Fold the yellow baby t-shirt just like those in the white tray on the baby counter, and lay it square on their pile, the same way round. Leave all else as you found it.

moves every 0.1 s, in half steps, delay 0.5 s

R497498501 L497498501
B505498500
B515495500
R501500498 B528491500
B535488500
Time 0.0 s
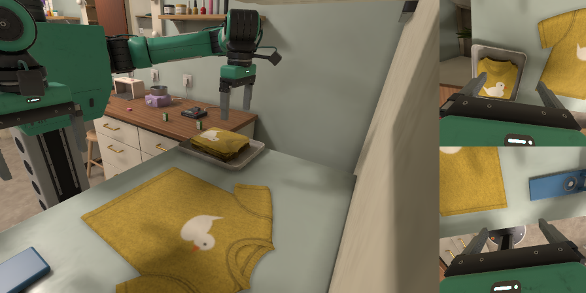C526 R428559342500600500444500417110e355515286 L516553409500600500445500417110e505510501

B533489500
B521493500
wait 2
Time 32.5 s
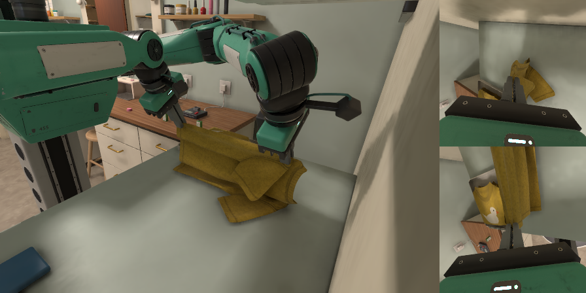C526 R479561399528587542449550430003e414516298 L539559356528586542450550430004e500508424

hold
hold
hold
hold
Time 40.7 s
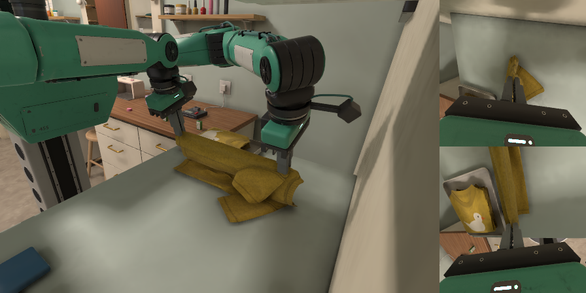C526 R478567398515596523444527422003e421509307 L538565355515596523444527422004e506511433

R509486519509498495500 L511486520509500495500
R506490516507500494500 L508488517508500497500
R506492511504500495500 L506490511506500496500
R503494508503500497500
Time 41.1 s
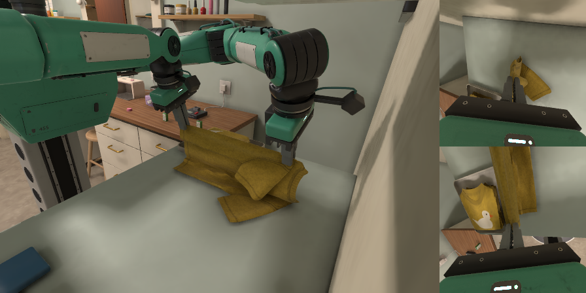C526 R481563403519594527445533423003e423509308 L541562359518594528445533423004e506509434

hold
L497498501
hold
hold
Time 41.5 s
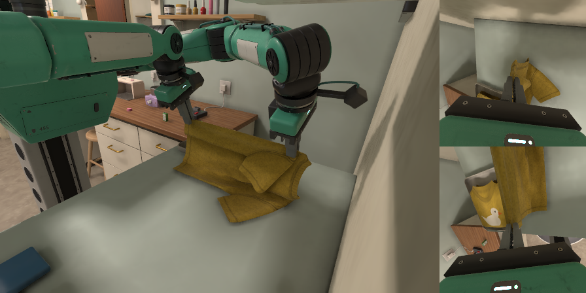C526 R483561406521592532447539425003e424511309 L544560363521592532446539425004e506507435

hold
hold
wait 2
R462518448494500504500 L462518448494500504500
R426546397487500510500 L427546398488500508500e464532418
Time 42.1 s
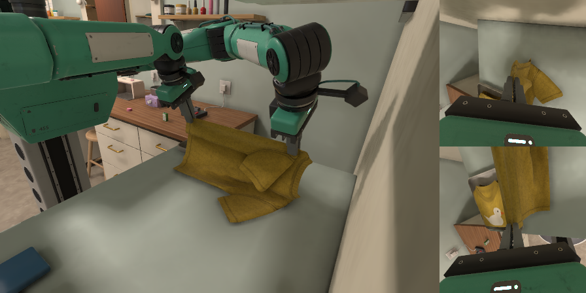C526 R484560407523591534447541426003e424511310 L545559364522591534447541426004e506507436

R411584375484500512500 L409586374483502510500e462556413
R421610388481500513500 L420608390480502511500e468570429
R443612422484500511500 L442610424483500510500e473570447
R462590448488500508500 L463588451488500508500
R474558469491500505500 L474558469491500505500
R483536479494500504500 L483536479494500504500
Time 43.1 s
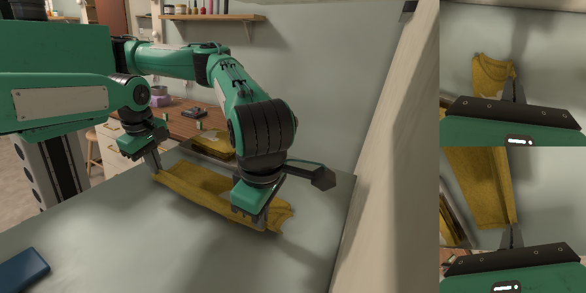C526 R464587379513597520444524421003e407520292 L524586336513597520443523421004e497522417

hold
hold
hold
hold
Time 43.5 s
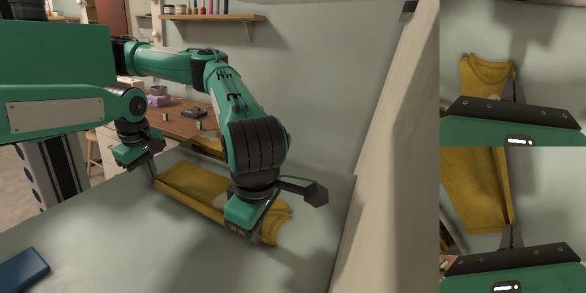C526 R462591376512598518443522421003e405522290 L522590333512598518443522421004e496526415

R500498504 L500498504
hold
hold
L498498504499500502500
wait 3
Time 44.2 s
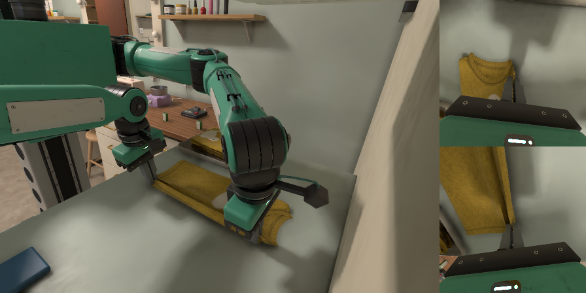C526 R462591376512598518443521420003e405522291 L522590333512598518443522421004e496526414

R496496498500500500510 L496494498500500500510
R494494495500500500521e495492498 L495492496500500500520
R492492492 L492490492
R492490492500500500504 L490490493498500499505
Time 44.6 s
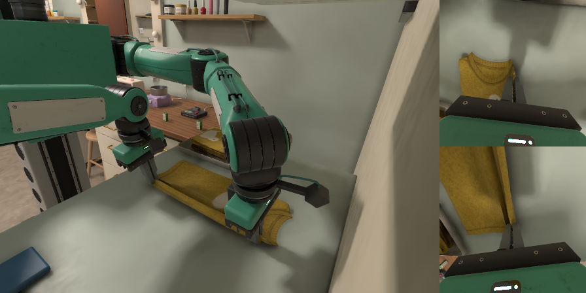C526 R462591377512598518443521420003e405522291 L523590333511598518443521421004e496526415

R494488493 L492488494
R494488495498500499504 L494488495500500500504
R495480498497500501500 L495480496499500502500
R495470498497500503504 L495468498497500501504
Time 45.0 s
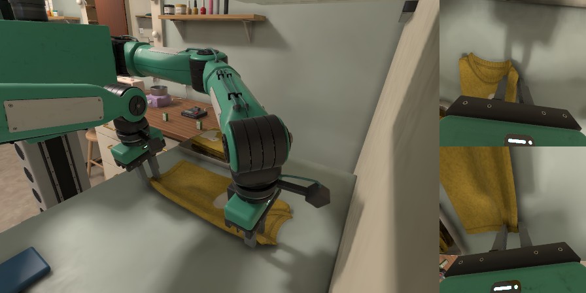C526 R462591376512598518443521420024e405521290 L522589333511598518443521421024e495526414

R499460502494500504500 L500458504495500502500
R501458507492500503500 L502458510492500503500e512478512
R503472508494500504500 L502470510494500504500
R500488504
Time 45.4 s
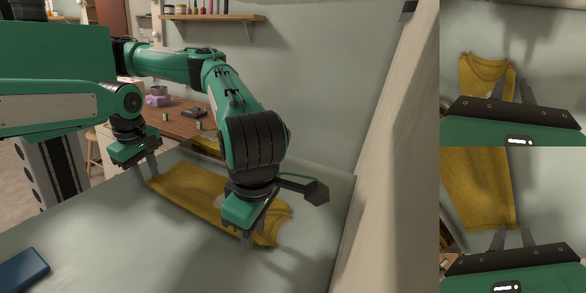C526 R460589374512598517443521420032e403520289 L521587331511598518443521421032e494526413

hold
hold
L497498501
hold
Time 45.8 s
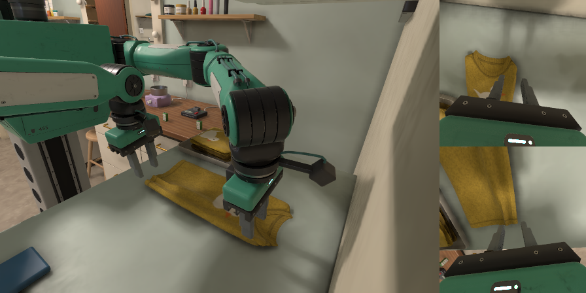C526 R461581374510599513443517420036e404515290 L521580331510599514443517420036e496522415

R499498502500502500500 L499496506500502500500
R500496500502508501500 L504494511499508502500
R502494501502514501500 L506492516497514503500
R502492501502520501500 L509492519496518505500
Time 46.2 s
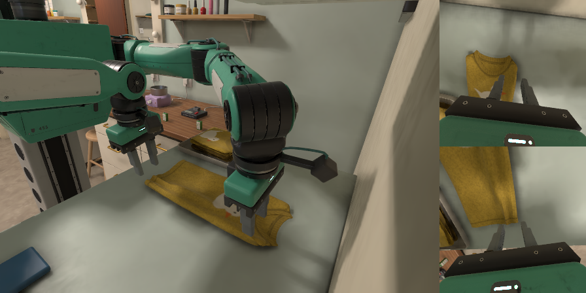C526 R461581374509599513443516420036e405513291 L521579331509599513443516420036e496521416

R502490501501522503503 L509490524496522505503
R501490498503524503500 L508490526496524505500
R503490497503526503500 L508488526496526505500
R503490497503528503500 L509490528495528506500
R506490496505532504500 L509490530495530506500
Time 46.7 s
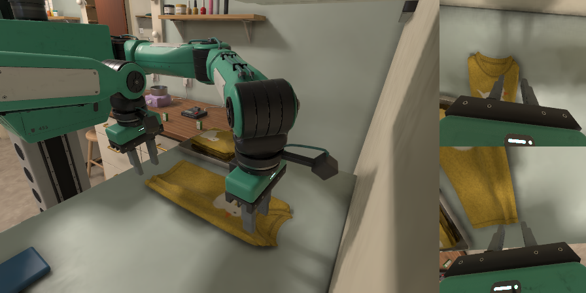C526 R461580374509599514438516423036e404513291 L522579333508599512438515423036e498520418

R507490494505534504500 L509490535495532506500e519496535
R509492495505536504503e496494498 L507490534494534508503
R509494495505536504500 L507492534494536508500
R511496494505538504505 L504496535495536506504
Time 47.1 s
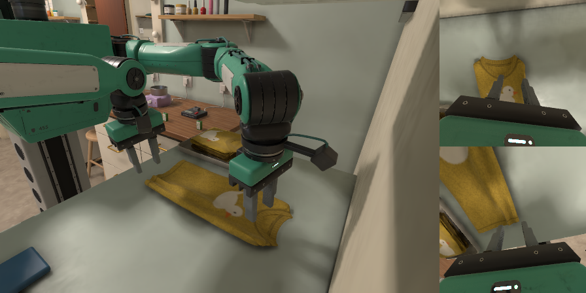C526 R461578373509599514426516435039e404513291 L524577337507599508426510434039e503520425

R512500492505538504500 L506500536494536504500
R512498492505538504500 L506498536492538503505
R515498491506540505500 L503498537490538502500
R517498490506540505500 L501498538490540502500
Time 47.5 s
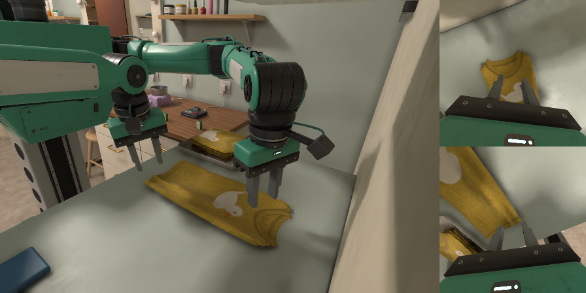C526 R463577372509599514412515455039e403512290 L526575343503600502412504453039e507519434

R518498488506540505500 L498498539489540504500
R521498487505538504504 L495498537492538503503
R524498486505538504500 L493498536492536503500
R526500485505536504500 L487498534492536503500e507508538
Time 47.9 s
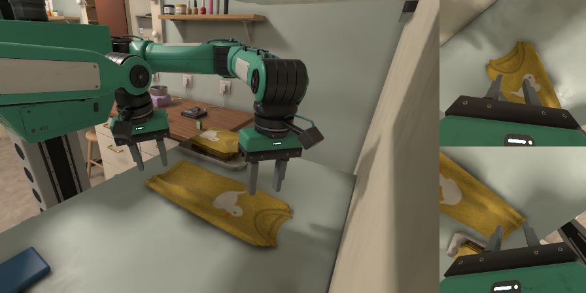C526 R466577370510598515403513481044e403511290 L528575350499600497403499478044e511521444

R530500483505532504500 L484500532492534503500e506508536
R534502478505530504500 L476502533493532501500e504508539
R537508475503526503500 L469506535494530499500e505512542
R543510471503524503500 L464508537495528498500e503510543
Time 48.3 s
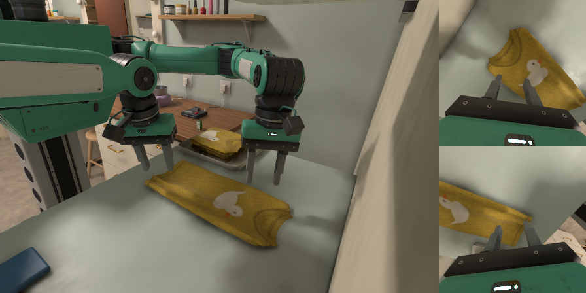C526 R470576368511598517401509510048e403512290 L528575358496599491400496506047e514523455

R546512470503522503500 L460512537495526498500
R544512469501520503500 L458514536494522499503
R541512472501518503500e517506512 L459514532496520500500
R537510475502516501500 L461512529496518498500
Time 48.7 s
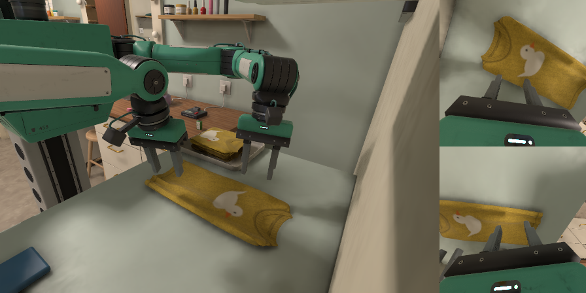C526 R476577365511598517405506531048e404513290 L526575364492599487404496528047e516525464

R534508478502514501500 L464510526498516499500
R523506484502510501500 L474508519497510501500
R510502491
R501500498 L495500502500502500500
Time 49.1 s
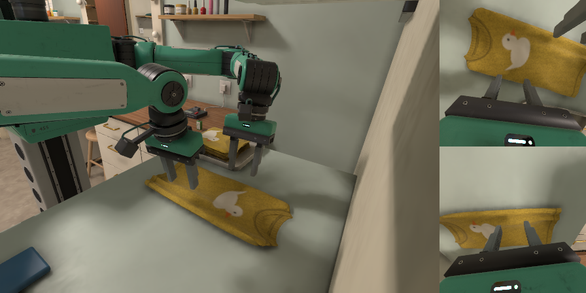C526 R486580358511598517413501549048e406515292 L518578372490598484412499548050e516527474

R497498501498500499500
hold
hold
R498498499
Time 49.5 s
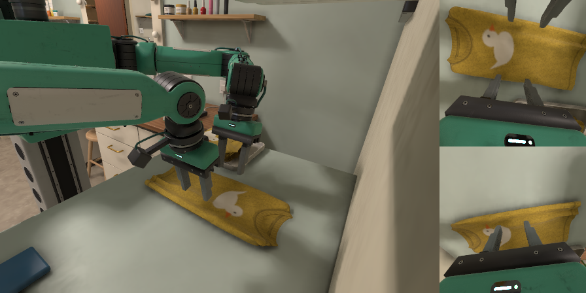C526 R493582353511598517418499557048e409516294 L512580377489598483418501557050e516529480

hold
R497498497 L496498498
hold
hold
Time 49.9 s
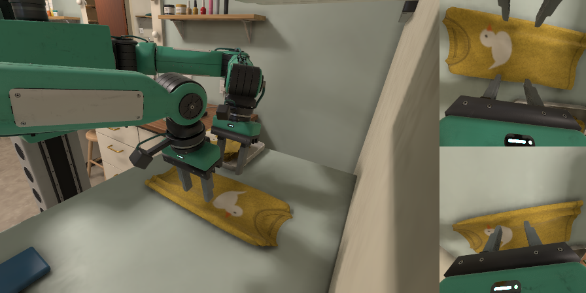C526 R494582353512598517418500558048e409516294 L511581378489598483419501558050e516529480

L498498499
hold
hold
R497504501 L497504501
R497510503 L496510500
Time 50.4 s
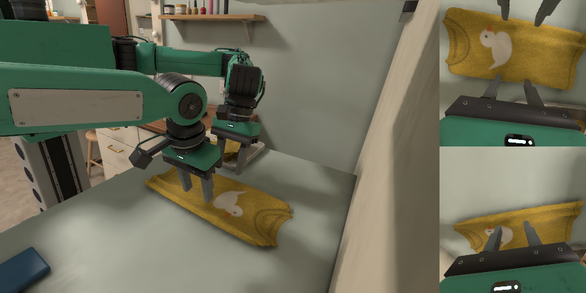C526 R494582352512598517418500558048e409516294 L511581377488598483419501558050e516529480

R498516505 L496518498
R498520505 L495520498
R498524505 L495524498
R498526505 L494524499
R499524506 L494524499
R498522505 L495522498
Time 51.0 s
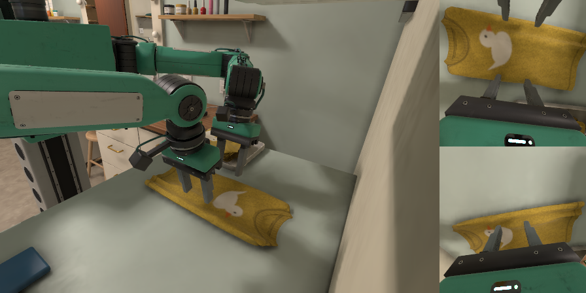C526 R494583353512598517418500558048e409517294 L511582377488598483419501558050e516530480

R498518505 L496520498500500500497
R498514504 L496514498500500500496
hold
L497502501500500500503
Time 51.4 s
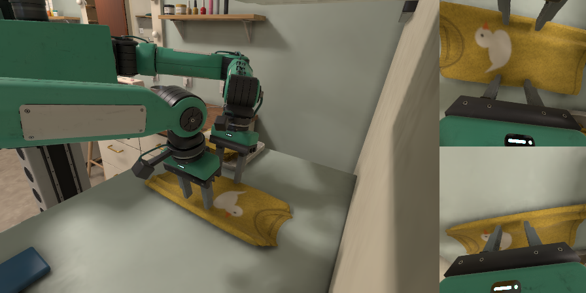C526 R493588354512598517418500558048e410519294 L510587377489598483419501558050e516532480

hold
hold
hold
hold
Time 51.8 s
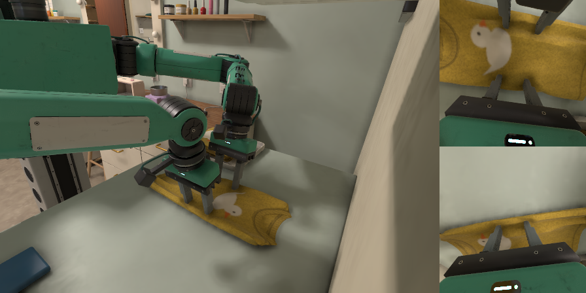C526 R494593355512598517418500558048e411522295 L510591376488598483419501558046e516535479

R500500500500500500496 L498502499500500500494e501496494
R501500498500500500490 L501502498500500500490
R502500496 L503500497
R503500497500500500496 L504500495500500500494
R504500495 L504502495
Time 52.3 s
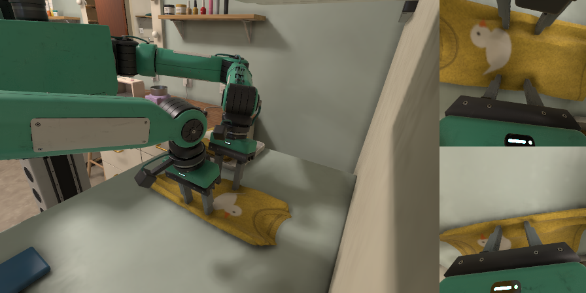C526 R494593355512598517418500558048e411522295 L510591376488598483419501558049e516535479

R503500497500500500494 L504502495500500500495
R503500497
R503500497500500500495 L502500496501500498495
R504500495 L504500495
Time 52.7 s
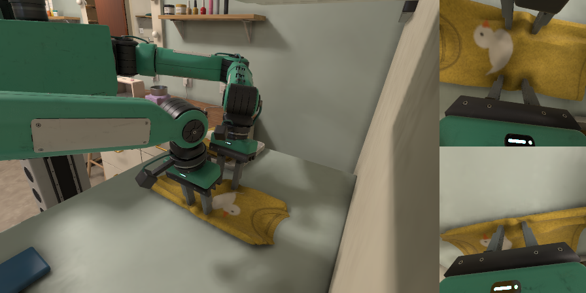C526 R494593354512598517418500558034e411522295 L510591376488598483419501558034e516534479

R503500497500500500495 L504502495500500500495
R503500497 L504502495
R503500497500500500495 L503502497500500500495
R503500497 L503502497
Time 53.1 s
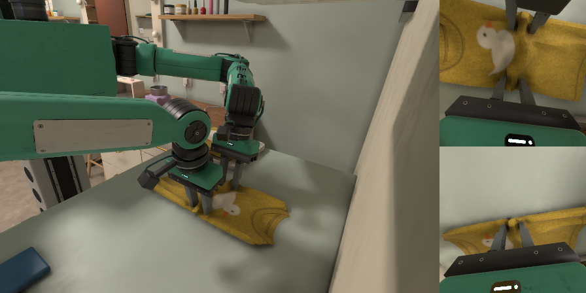C526 R495593354511598517418500558023e411522295 L511591375488598483419500558024e516534478

R502500496501500498495 L503502497500500500495
R502500496 L504502495
R503500497500500500500 L503502497
hold
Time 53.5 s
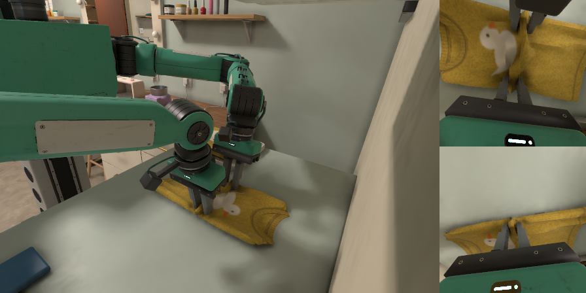C526 R496593353511598517418499558019e412522296 L512591375488598483418500558019e516534477

hold
R498500499
R498500499500500500497 L500502500501500498497
L501502498
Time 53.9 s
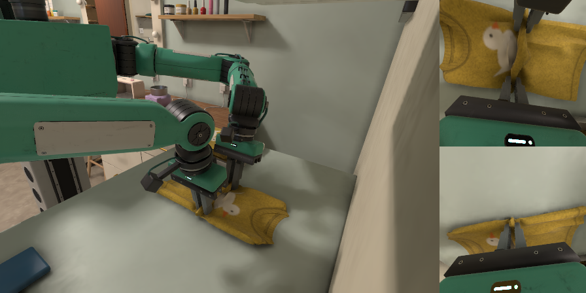C526 R497593352512598517418500558009e412522296 L513591374488598483419500558009e516534476

R500502500
hold
hold
hold
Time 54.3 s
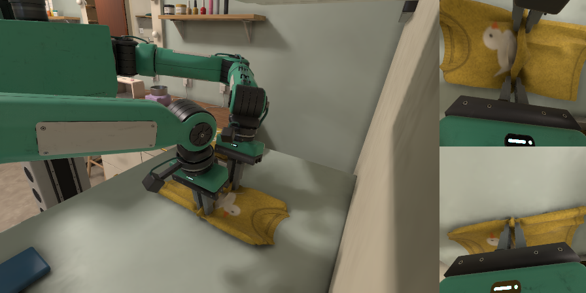C526 R498593352512598517418500558008e412523296 L514591374488598483418500558009e516534476

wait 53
R498494499 L500496500498500499500
R501488498499500497500 L501488498
R501482498 L503482499497500497500
R498478499497500497500 L501476498
R499474497497500497500 L500474500497500497500
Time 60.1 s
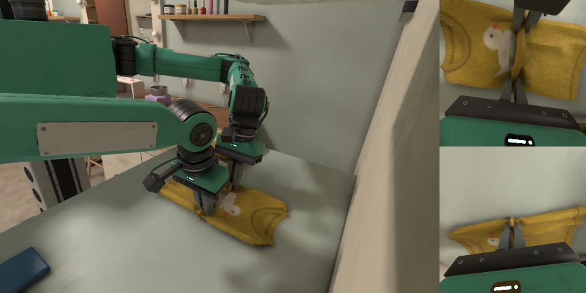C526 R498593352511598517418499558007e412523296 L514591373489598483418501558007e516534476

R501470498497500497500 L501472498497500497500
R503468497496500494500 L503470497496500494500
R504468495495500491500 L504466495497500492500
R505466494495500491500 L504464495495500491500
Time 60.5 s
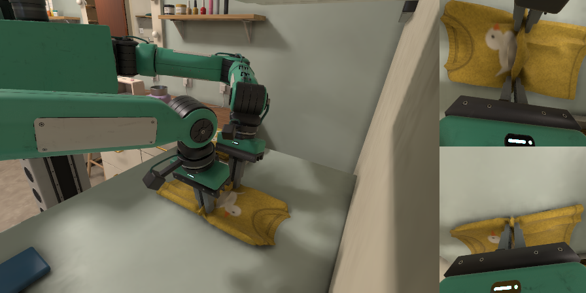C526 R498591351512598517418501558007e412522296 L515589373490598482419502558007e516533476

R504464495495500491500 L505462494493500490500e501478503
R504462495493500490500e496476500 L506462496493500490500
R506460496493500490500e498468504 L506460496493500490500
R506456496493500490500e498470504 L504458495493500490500
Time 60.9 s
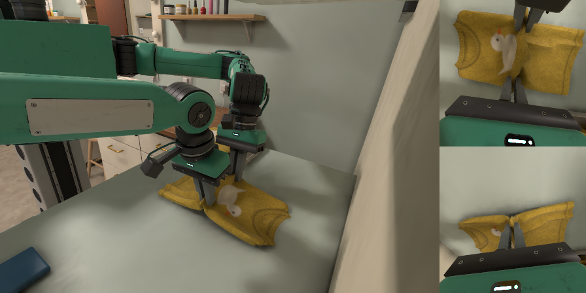C526 R499585351516598514418505558007e411518296 L515584373493598480419506558007e516531477

R503458497493500490500 L504458495493500490500
R502458496493500490500 L503458497493500490500
R501456498493500490500 L502456496493500490500
R500456500495500491500 L501456498495500491500
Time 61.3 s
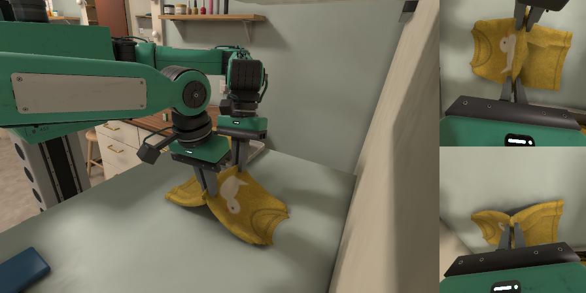C526 R501577349522597510419513557007e410514295 L517576372499597476419514557007e516527478

R501456498495500491500 L501456498495500491500
R501458498495500491500 L501458498495500491500
R501460498495500491500 L500458500495500491500
R500460500496500494500 L500462500496500494500
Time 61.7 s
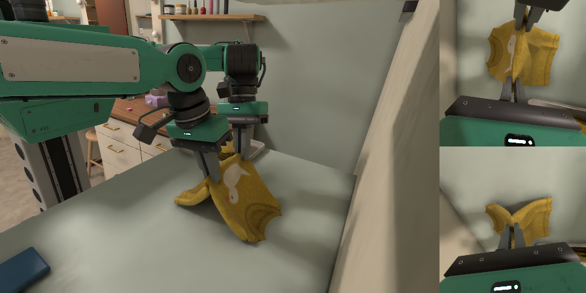C526 R502569349528596505420520557007e409508295 L518568371505595471420522557007e516523480

R497462501497500497500 L499462502498500495500
R497464503497500497500 L497464503
R498468505 L496466505498498499500
R496470509 L495470506
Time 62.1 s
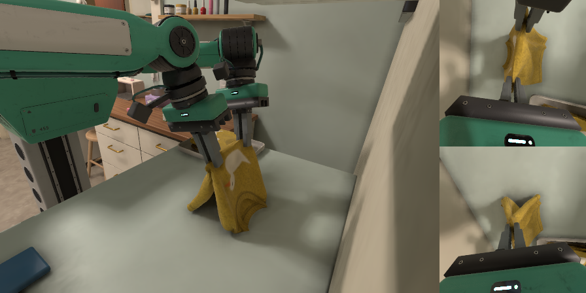C526 R503560349534594502422527556007e407503295 L519559370511594467422529556007e516520481

R496472509500498500500 L496472509
R494474508 L496476509
R494478508 L496478509
R496480509 L495480506
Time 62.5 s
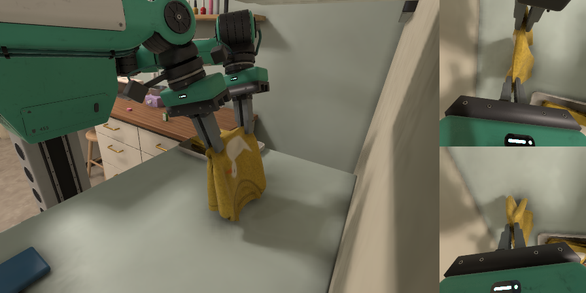C526 R503554349537593500422530555007e406499296 L519552371514593466423531555007e516516481

R497484507 L495482506
R497490503
hold
hold
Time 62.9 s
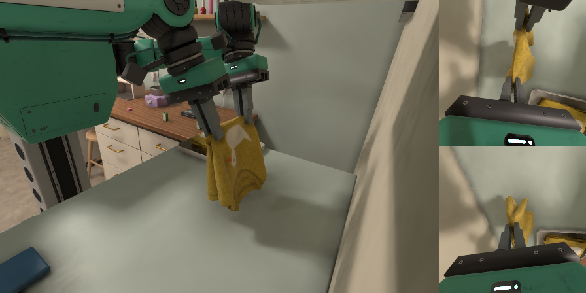C526 R502548350537593500422531554007e406497296 L519546373514593466422532554007e516515482

hold
hold
hold
hold
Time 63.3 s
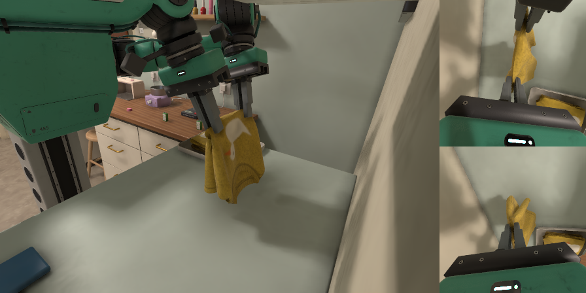C526 R502545352537593500422531554007e406495297 L518544374514593466422532554007e515513483

hold
hold
hold
hold
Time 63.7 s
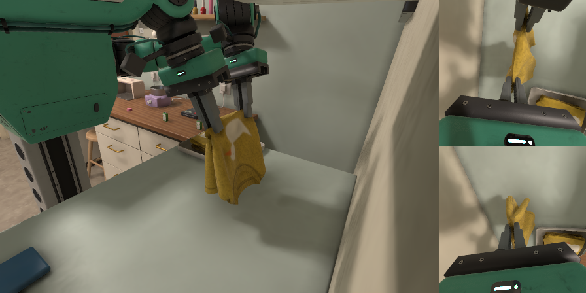C526 R502545352537593500422531554007e406495297 L518544374514593466422532554007e515513483

hold
hold
hold
hold
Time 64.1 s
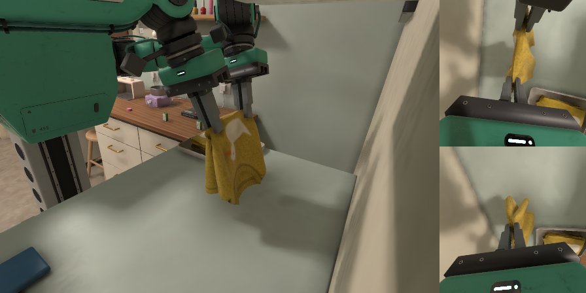C526 R502545352537593500422531554007e406495297 L518544374514593466422532554007e515513483

hold
R500492511 L500492511e499492508
R502486521 L502486521
R504480530 L504480530499498497500
